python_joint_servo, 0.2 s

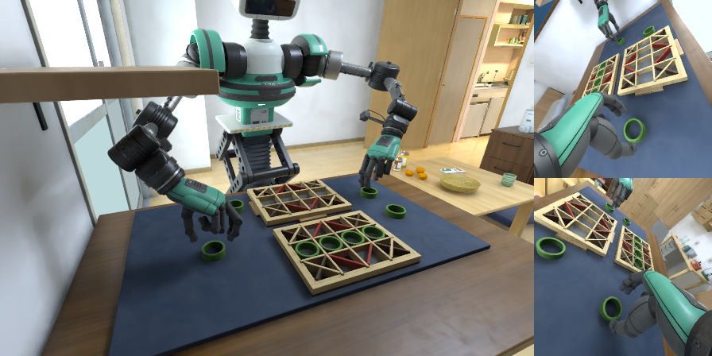R joints 47 40 -16 62 78 -88 -74, 565 -349 63, 1 2 -100, 34 94 2, 59, tips 15 10 124, 24 83 125, 7 84 125, -10 40 66, -22 39 60. L joints 81 56 -90 97 103 -45 -40, 508 149 63, 1 -2 -100, -36 93 -2, 58, tips 15 -10 124, 23 -83 125, 7 -84 125, -10 -40 66, -22 -39 60. Torso joints 233. Base. Camera 1019 -441 384, -83 40 -40, 44 90 -1
right.servo_j([0.828, 0.695, -0.286, 1.086, 1.369, -1.533, -1.296])
right.gripper.move(0.059)
right.move_thumb(0.015, 0.010, 0.124)
right.move_index(0.024, 0.083, 0.125)
right.move_middle(0.007, 0.084, 0.125)
right.move_ring(-0.010, 0.040, 0.066)
right.move_little(-0.022, 0.039, 0.060)
left.servo_j([1.406, 0.981, -1.570, 1.691, 1.791, -0.777, -0.690])
left.gripper.move(0.058)
left.move_thumb(0.015, -0.010, 0.124)
left.move_index(0.023, -0.083, 0.125)
left.move_middle(0.007, -0.084, 0.125)
left.move_ring(-0.010, -0.040, 0.066)
left.move_little(-0.022, -0.039, 0.060)
torso.move(0.233)
base.move(0.000, 0.000, 0.000)

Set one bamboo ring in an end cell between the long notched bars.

right.servo_j([0.828, 0.694, -0.287, 1.085, 1.369, -1.533, -1.297])
right.move_little(-0.021, 0.039, 0.060)
left.servo_j([1.391, 0.968, -1.574, 1.674, 1.785, -0.772, -0.705])
left.move_middle(0.006, -0.083, 0.125)
left.move_little(-0.021, -0.039, 0.060)
